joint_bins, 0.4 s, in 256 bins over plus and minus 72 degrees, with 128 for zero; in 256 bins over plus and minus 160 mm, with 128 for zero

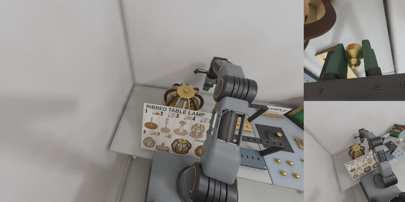R joints 9 50 63 0 66 -86, 640 -96 162, 1 -1 -100, 97 -23 1, 27. Torso joints 476. Base. Camera 14 179 737, 61 10 -79, 17 -99 0

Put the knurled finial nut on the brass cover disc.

119 102 149 129 133 77 56 128 128 128 128
